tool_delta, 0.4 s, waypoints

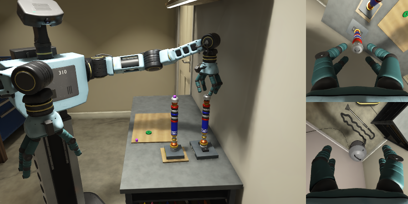R -275 346 494, 0 100 0, 74 0 67, 112, tips 19 -66 131, 19 66 131, -19 66 131, -19 -66 131. L 246 329 980, 1 100 0, -62 0 78, 44, tips 19 30 131, 19 -30 131, -19 -30 131, -19 30 131. Base. Camera 658, -1 36 93, 100 2 0

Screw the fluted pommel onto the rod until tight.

R500500500500500500500 L501501517500500500491t500495500i500505500m500505500r500495500 B500500500
